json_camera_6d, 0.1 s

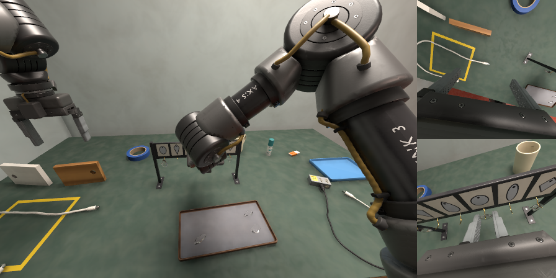R -15 83 548, -5 23 97, 100 -4 7, 27. L -418 -1 416, 0 87 50, 98 -10 18, 110. Base. Camera 467, 0 -87 -50
{"right": {"position": [-0.015, 0.083, 0.548], "rotation": [-0.055, -0.972, 0.227, 0.997, -0.041, 0.066], "gripper": 0.027}, "left": {"position": [-0.418, -0.001, 0.416], "rotation": [-0.204, -0.486, 0.850, 0.979, -0.101, 0.177], "gripper": 0.110}, "base": [0.000, 0.000, 0.000]}

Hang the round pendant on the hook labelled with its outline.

{"right": {"position": [-0.016, 0.083, 0.548], "rotation": [-0.055, -0.972, 0.228, 0.997, -0.041, 0.066], "gripper": 0.040}, "left": {"position": [-0.418, -0.001, 0.416], "rotation": [-0.204, -0.486, 0.850, 0.979, -0.102, 0.177], "gripper": 0.110}, "base": [0.000, 0.000, 0.000]}
